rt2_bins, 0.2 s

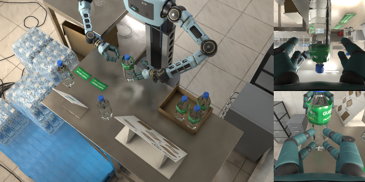R 377 -22 170, 1 97 -26, 100 -1 0, 16, tips 18 -16 131, 19 15 131, -19 16 131, -19 -16 131. L 375 155 180, -1 -87 -50, 100 -1 0, 96, tips 19 56 131, 19 -56 131, -19 -56 131, -19 56 131. Base. Camera 1164 836 1840, -35 -31 -88, -59 80 -5

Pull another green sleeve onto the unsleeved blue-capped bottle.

0 128 128 128 128 128 128 219 128 128 128 128 128 128 128 128 128 128 128 128 128 119 128 128 128 128 35 128 128 128 128 128 128 128 128 128 128 128 128 128 128 128
